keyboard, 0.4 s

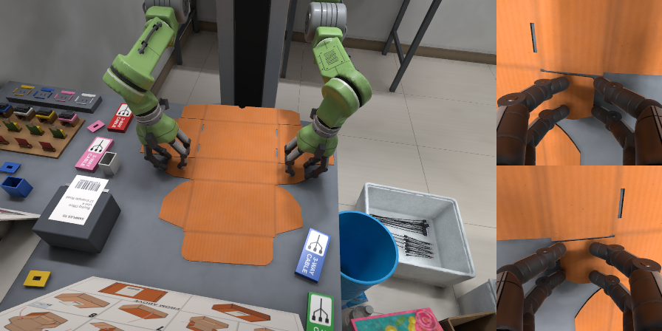R -174 613 495, 20 98 -2, 98 -20 -5, 24, tips 18 -21 147, 18 19 147, -18 19 147, -18 -24 147. L 155 614 477, -20 98 1, 98 20 -5, 25, tips 19 23 148, 18 -19 147, -18 -19 147, -18 23 148. Base. Camera 634, 3 79 62, 100 -3 0

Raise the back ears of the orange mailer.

R> d3 r14 j6 x15 thumb 0 2 -1 ring 0 4 -1 L> a3 r14 l6 x17 thumb -1 -3 -2 ring 0 -2 -1
